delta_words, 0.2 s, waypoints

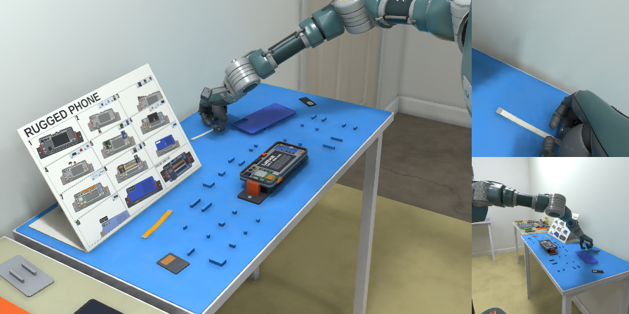R -89 798 1531, -4 100 5, -64 -7 77, 4, tips 17 33 106, 18 61 108, 6 43 74, -10 40 66, -21 39 60. Base. Camera 799, -2 50 86, 100 3 0

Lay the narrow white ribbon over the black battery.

R down 7 away 1 tipaway 0 open 1t500500500i500500500m500500500r500500500l500499499
